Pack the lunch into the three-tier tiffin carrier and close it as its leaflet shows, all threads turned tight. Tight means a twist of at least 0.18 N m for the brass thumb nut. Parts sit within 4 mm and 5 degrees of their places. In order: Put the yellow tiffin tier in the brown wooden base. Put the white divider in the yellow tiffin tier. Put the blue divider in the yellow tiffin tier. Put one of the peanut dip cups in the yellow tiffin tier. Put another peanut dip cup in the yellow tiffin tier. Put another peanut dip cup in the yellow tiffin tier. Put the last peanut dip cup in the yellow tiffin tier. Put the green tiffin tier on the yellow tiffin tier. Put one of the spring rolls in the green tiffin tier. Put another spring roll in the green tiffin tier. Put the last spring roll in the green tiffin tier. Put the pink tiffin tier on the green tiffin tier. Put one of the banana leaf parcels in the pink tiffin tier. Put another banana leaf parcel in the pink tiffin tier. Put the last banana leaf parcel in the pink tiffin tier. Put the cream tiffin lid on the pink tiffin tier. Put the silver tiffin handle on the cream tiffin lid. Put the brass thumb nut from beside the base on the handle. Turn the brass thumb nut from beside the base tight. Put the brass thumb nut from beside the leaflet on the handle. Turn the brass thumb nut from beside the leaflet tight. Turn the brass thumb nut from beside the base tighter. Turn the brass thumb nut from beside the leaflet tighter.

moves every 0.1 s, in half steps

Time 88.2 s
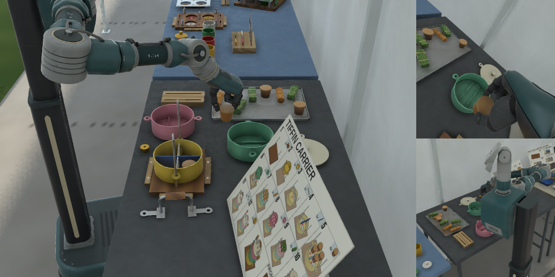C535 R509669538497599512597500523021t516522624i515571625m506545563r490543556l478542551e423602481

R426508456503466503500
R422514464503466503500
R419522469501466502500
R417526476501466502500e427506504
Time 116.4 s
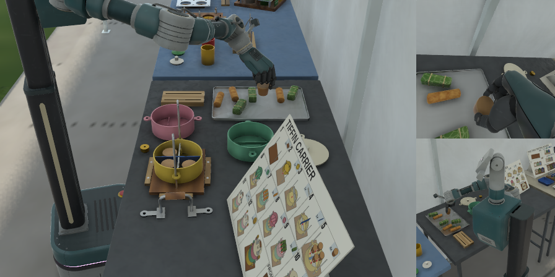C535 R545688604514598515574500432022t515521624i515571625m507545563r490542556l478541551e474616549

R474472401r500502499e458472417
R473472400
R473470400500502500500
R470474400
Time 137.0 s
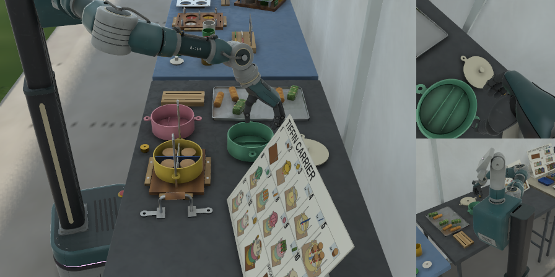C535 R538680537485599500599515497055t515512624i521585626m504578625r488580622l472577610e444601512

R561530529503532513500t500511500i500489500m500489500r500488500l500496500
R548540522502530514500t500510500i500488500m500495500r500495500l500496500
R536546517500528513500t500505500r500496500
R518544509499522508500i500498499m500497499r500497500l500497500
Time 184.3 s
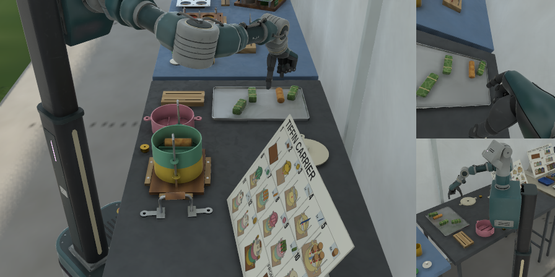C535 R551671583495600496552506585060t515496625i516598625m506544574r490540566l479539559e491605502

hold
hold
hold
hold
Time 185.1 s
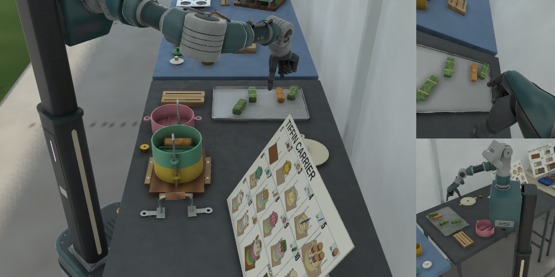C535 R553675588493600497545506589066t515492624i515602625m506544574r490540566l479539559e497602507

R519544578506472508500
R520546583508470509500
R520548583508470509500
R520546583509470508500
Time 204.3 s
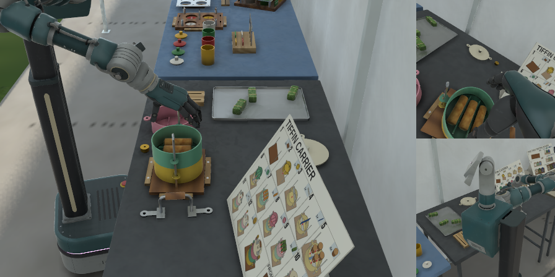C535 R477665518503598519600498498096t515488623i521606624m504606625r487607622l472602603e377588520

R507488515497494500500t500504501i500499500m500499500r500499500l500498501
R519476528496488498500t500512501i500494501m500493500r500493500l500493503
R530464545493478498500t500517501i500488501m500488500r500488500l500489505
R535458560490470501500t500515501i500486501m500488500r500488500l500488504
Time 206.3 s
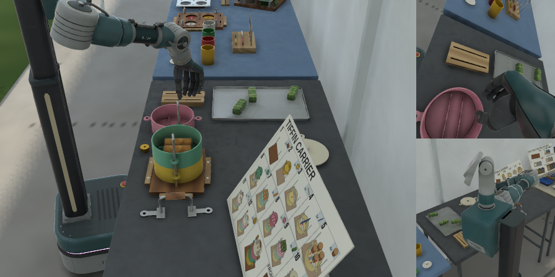C535 R478685585491597479540523589028t515526624i521567625m504570625r488569622l473571609e419600519

R479546552495478507500m500499500
R484528534497484505500
R491512518
R495504507
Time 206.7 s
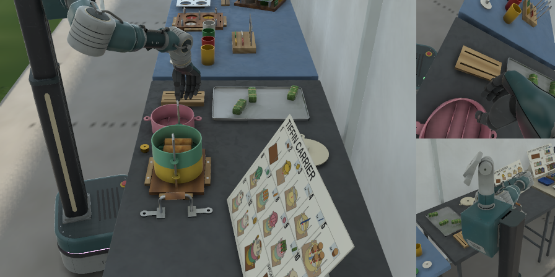C535 R475690591490596476530526592028t515525625i521568625m504569625r488569622l473571609e428605522

hold
hold
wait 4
R497498500
hold
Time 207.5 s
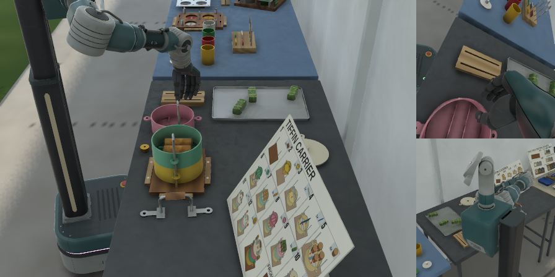C535 R475690591490597476530526592028t515525625i521568625m504569625r488569622l473571609e427605522

hold
hold
R495516504499498498500
R491534505
R491546502500498497500
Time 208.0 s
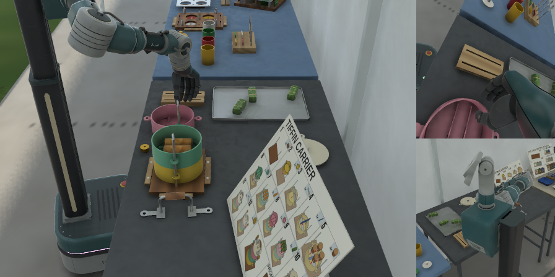C535 R474694591491596475530526592028t515525625i521568625m504569625r488569622l473571609e428607523

R494548502500500497500
R494544502
R497536503
R498520501
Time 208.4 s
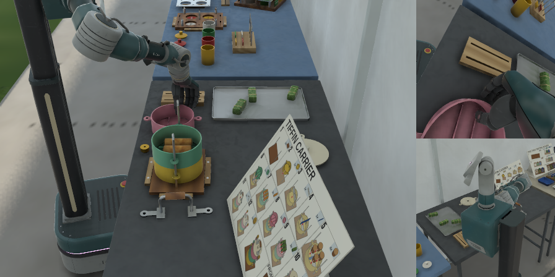C535 R474703591492597476530526592028t515525625i521568625m504569625r488569622l473571609e431610524

hold
hold
R496498501
hold
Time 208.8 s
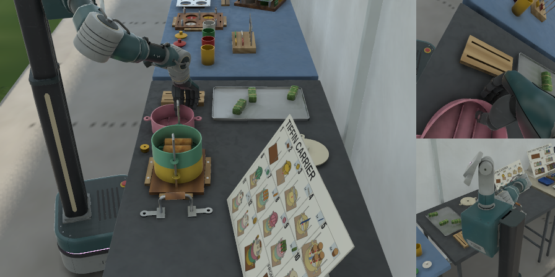C535 R474704591492597476530526592028t515525625i521568625m504569625r488569622l473571609e431610524

hold
Rt500504500i500497500m500498500r500497500l500497500
Rt500506500i500495500m500495500r500495500l500495500
Rt500506500i500495500r500495500l500495500
Rt500506500i500495500m500495500r500495500l500495500
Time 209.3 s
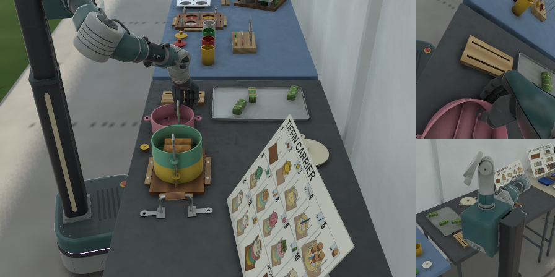C535 R474704591492597476530526592019t515530625i521564625m504565625r488565622l472567609e431610524

Rt500505500i500495500m500495500r500495500l500495500
Rt500505500i500495500m500495500r500495500l500495500
Rt500506500i500494500m500495500r500494500l500495500
Rt500506500i500494500m500495500r500494500l500495500
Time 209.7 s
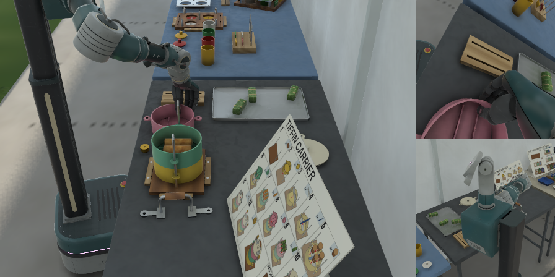C535 R474704591492597476530526592008t515536625i521558626m504559625r488559622l472561609e431610524

Rt500506500i500494500m500495500r500494500l500495500
Rt500505500i500495500m500495500r500494500l500494500
R498498501t500502499i500499499m500495500
R498486501t500504498i500496498m500500499r500495500l500494500
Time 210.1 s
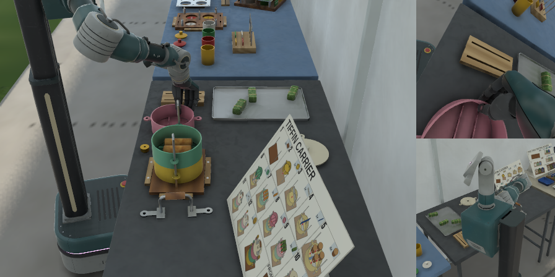C535 R474704591492597476530526592000t515539626i521554626m504554626r488552622l472554609e431610524

R496470498t500510496i500494497m500499498
R491460487500506500500t501515494i500491497m500499498
R483454467502514499500t501516495i499490497m500497499r500497499
R475446445503524497500
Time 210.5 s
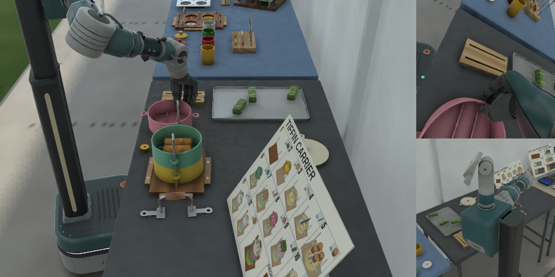C535 R473697588491597477534525591000t515541624i522554626m504555625r487549622l472550609e425605521

R466438429503530497500t501514495e404436474
R464436420502534499500
R464434420503534497500
R463434419503534500500
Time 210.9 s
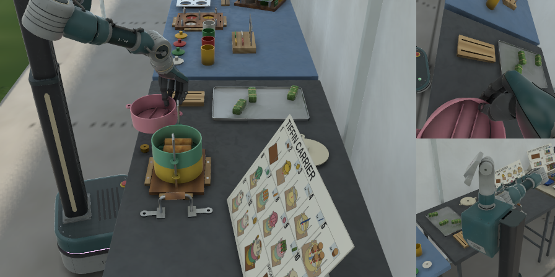C535 R466683571488598482556521580000t515542624i521555626m504554625r487548622l472550609e403590517

R464434420501534502500
R467436421501534502500e399458517
R468436419501536502500e403468522
R474438420501536502500
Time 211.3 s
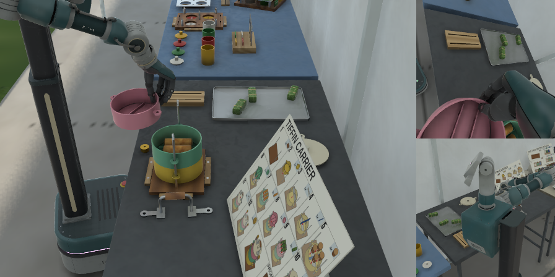C535 R458670553484598488575520564000t515542624i521555626m504554625r487548622l472550609e380580521

R484442422500536503500
R497448426500536503500
R509454430500538503500
R519462436498536504500
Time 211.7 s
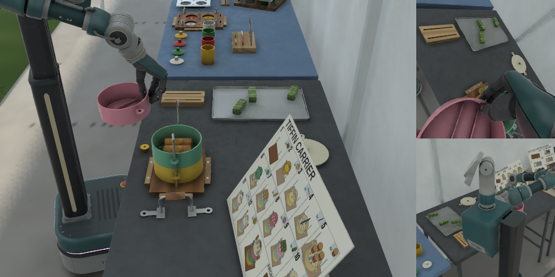C535 R457659537481598494589520541000t515542624i521555626m504554625r487548622l472550609e370576525

R530468443497534505500
R539474451498532504500
R545480457498532504500t501513495i499489495r501499499
R553484460497530505500
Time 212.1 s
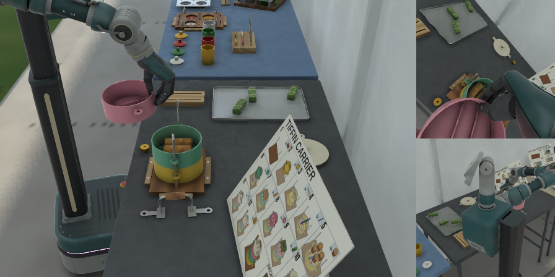C535 R465653525477597499596523518000t515542624i521554626m504554625r487548622l472550609e376574524

R560488462497530505500
R569494467497530505500
R576498469497530505500
R580500474497530505500
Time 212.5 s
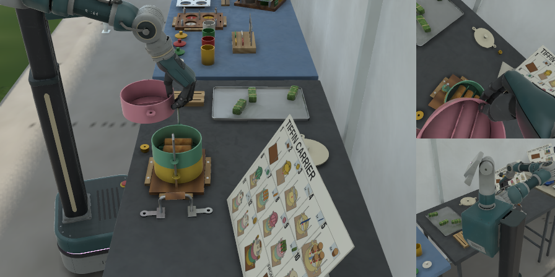C535 R479652518473596504596527496000t515542624i521554626m504554625r488548622l472550609e390576521

R578502478497528505500
R564502485497522505500
R543502489497514503500
R520500496498506501500
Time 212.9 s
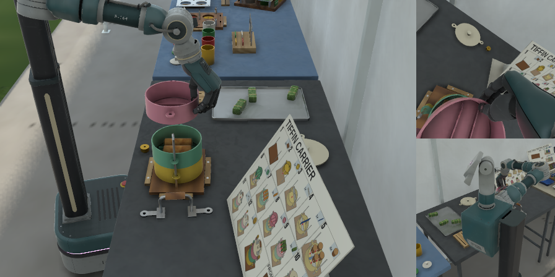C535 R493653513471595507593530480000t515542624i521554626m504554625r488548622l472550609e403583519

hold
R497496503
hold
hold
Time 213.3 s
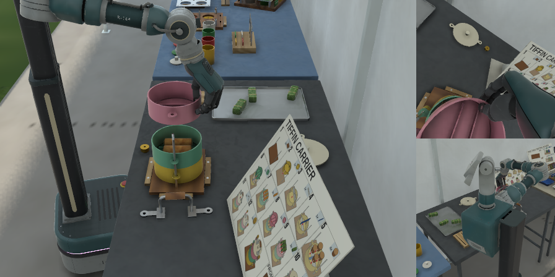C535 R494653513471595507593530480000t515542624i521554626m504554625r488548622l472550609e404583519

hold
R497512503502502499500
R494526502503504497500
R494536502
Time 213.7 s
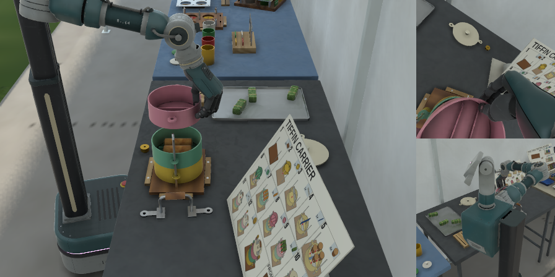C535 R494657513472596509593529479000t515542624i521554626m504554625r488548622l472550609e404583519

R495538504
R498536504499500498500
R497530503
R496516501500500500500
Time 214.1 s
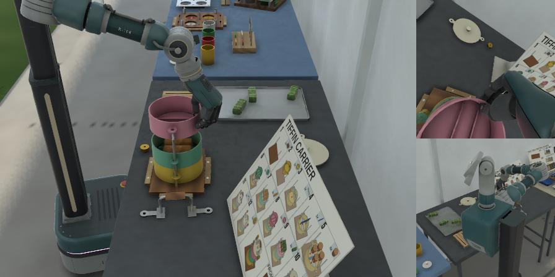C535 R494664514473596509593529478000t515542624i521554626m504554625r488548622l472550609e405584519

hold
R498498501
hold
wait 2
R498500504
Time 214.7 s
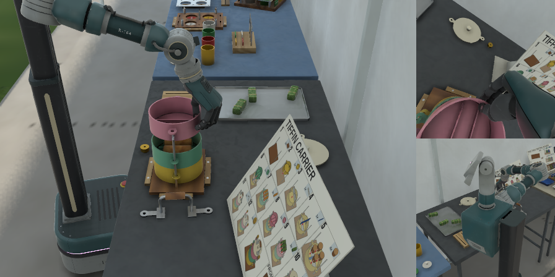C535 R494665513473596509593529478000t515542624i521554626m504554625r488548622l472550609e406584518

R498504504
R497508503501500502500i500489496m500497498
R498508501
R498510501
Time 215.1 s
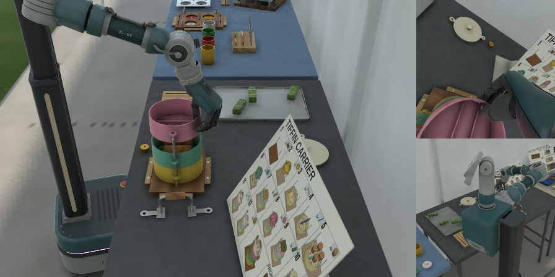C535 R494666513472596509593529478000t515542624i521554626m504554624r488548622l472550609e406585518

R498510504
hold
R497500503
hold
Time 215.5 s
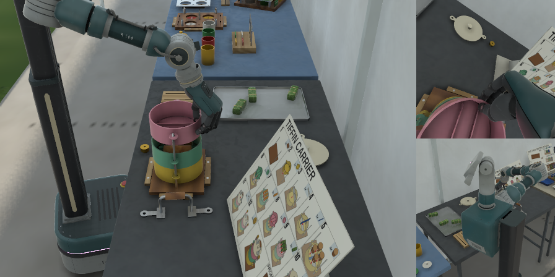C535 R494668514472596509593529478000t515541624i522554626m504554624r488548622l472550609e407585518

hold
hold
R498510501
R497524503497502500500
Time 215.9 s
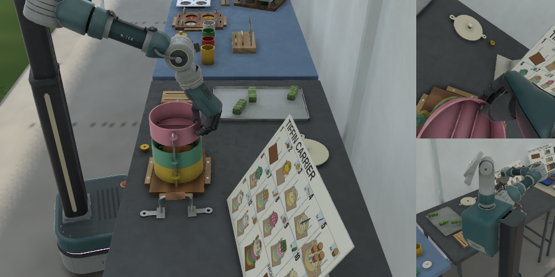C535 R494670513473596509593529478000t515541624i522554626m504554624r488548622l472550609e407586518

R497528503
R497520503
R497514503
R497512503
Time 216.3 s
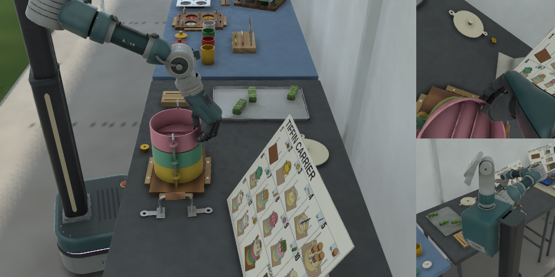C535 R494675513473596509593529477000t515541624i522554626m504554624r488548622l472550609e409587518

hold
Rt502513496m501498499
hold
hold
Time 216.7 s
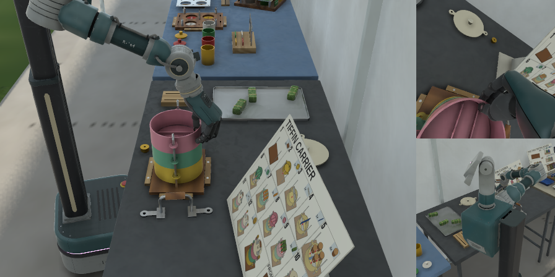C535 R494675513473596508593528477000t516541625i522554626m504554624r488548622l472550609e409587518

R497500503t501506498i499494498m500499500r500499500
Rt499500500i500499500m499500500r500499500
Rt500499500i500501500m499501500r500501500l500501500
Rt500499500i500502500m500502500r500502500l500502500
Rt500498500i500502500m500503500r500504500l500503500
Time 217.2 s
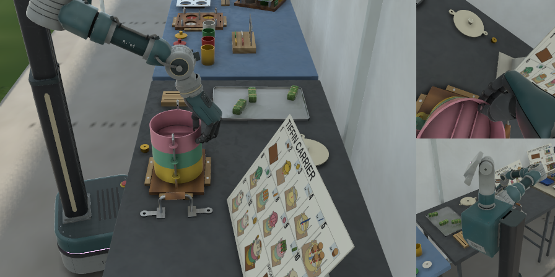C535 R494675513473596509593529477001t516539625i522556626m504555625r488549622l472551609e409587518

Rt500497500i500503500m500503500l500504500
Rt500491499i500509499m500509500r500514501l500511500
R500498503i499507499m500507500r500512500l500513500
Rm500505501r500510500l500510500
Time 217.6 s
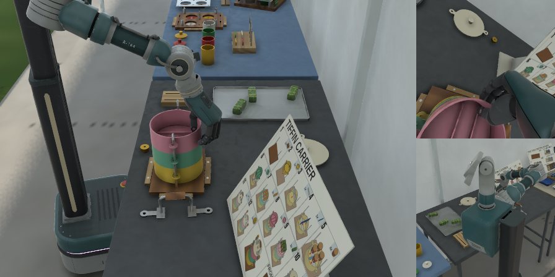C535 R494676514472596509593529477015t516533624i522563625m504562625r488560622l472561609e409587518

Rt499497500r500504499l501506500
R498488501
R498472501
R497454503
